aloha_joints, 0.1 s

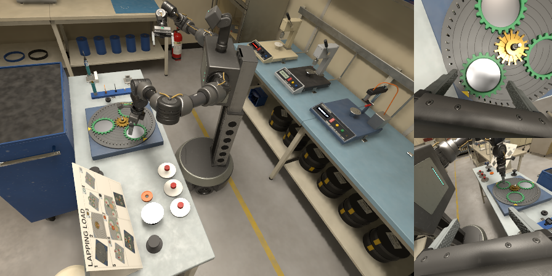R joints 73 61 -36 125 -64 44 -100, 390 -198 329, -12 87 -48, 99 16 4, 110. L joints 110 49 -111 114 -72 -1 -36, 524 328 115, 22 -4 -97, -17 -99 0, 110. Torso joints 723. Base. Camera 306 1244 1093, -15 -65 -75, -99 6 14
[1.917, 0.859, -1.932, 1.995, -1.261, -0.019, -0.621, 1.00, 1.281, 1.073, -0.625, 2.185, -1.114, 0.772, -1.751, 1.00, 0.723, 0.000, 0.000, 0.000]

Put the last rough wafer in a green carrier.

[1.958, 0.944, -1.972, 2.022, -1.262, -0.031, -0.619, 1.00, 1.284, 1.072, -0.624, 2.187, -1.114, 0.772, -1.746, 1.00, 0.723, 0.000, 0.000, 0.000]
